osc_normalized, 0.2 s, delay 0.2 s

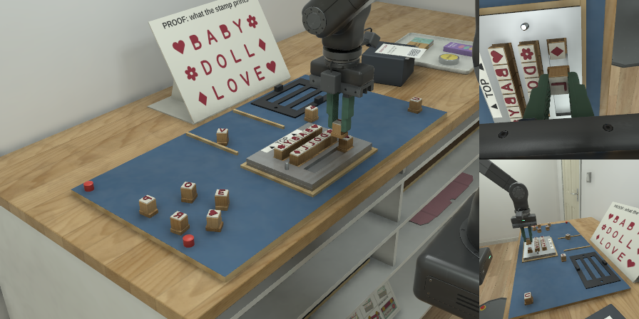R 419 -58 95, -1 0 -100, -100 5 1, 19. Camera -111 864 604, 57 -67 -48, -77 -63 -4

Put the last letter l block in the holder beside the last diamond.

[0.005, 0.002, -0.082, 0.000, 0.000, 0.000, 1.00]
